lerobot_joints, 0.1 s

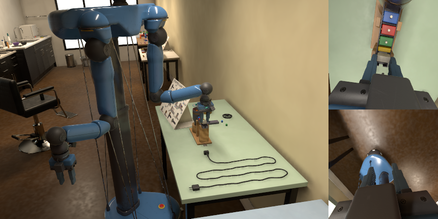R joints 80 -6 117 0 -111 -25, 133 -520 188, 0 0 -100, -82 -58 0, 40. L joints 21 -10 118 -8 -110 112, 326 341 172, -10 10 -99, 70 71 0, 29. Torso joints 833. Base. Camera 1028 -940 886, -57 72 -40, 79 61 -5
{"right_j1.pos": 80.2, "right_j2.pos": -5.8, "right_j3.pos": 116.8, "right_j4.pos": -0.1, "right_j5.pos": -111.2, "right_j6.pos": -25.4, "right_grip.pos": 43, "left_j1.pos": 21.2, "left_j2.pos": -10.2, "left_j3.pos": 117.8, "left_j4.pos": -7.8, "left_j5.pos": -110.4, "left_j6.pos": 111.8, "left_grip.pos": 31, "t1.pos": 832.9, "forward.pos": 0.0, "left.pos": 0.0, "turn_left.pos": 0.0}

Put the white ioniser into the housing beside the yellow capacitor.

{"right_j1.pos": 80.2, "right_j2.pos": -5.8, "right_j3.pos": 116.8, "right_j4.pos": -0.1, "right_j5.pos": -111.2, "right_j6.pos": -25.4, "right_grip.pos": 43, "left_j1.pos": 21.1, "left_j2.pos": -10.5, "left_j3.pos": 116.6, "left_j4.pos": -7.7, "left_j5.pos": -109.1, "left_j6.pos": 112.1, "left_grip.pos": 1, "t1.pos": 832.9, "forward.pos": 0.1, "left.pos": 0.0, "turn_left.pos": 0.0}
